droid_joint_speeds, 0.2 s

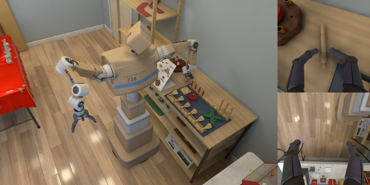R joints -6 132 0 104 -70 39 23, 287 -520 345, 0 0 -100, 0 100 0, 126, tips 0 -74 146, 0 74 147. L joints -35 94 -29 112 -58 -44 -37, 27 653 47, -27 56 -79, 90 43 0, 31, tips 0 24 146, 0 -23 146. Torso joints 566. Base. Camera 1087 -615 1417, -59 37 -72, 51 86 2

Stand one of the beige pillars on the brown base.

[0.00, 0.00, 0.00, 0.00, 0.00, 0.00, 0.00, 0.00, 0.000, 0.000, 0.000, 0.000, 0.000, 0.000, 0.00, -0.01, 0.00, 0.01, -0.01, -0.01, 0.01, 0.75, 0.000, 0.000, 0.000, 0.000, 0.000, 0.000, 0.000, 0.000, 0.000, 0.00]
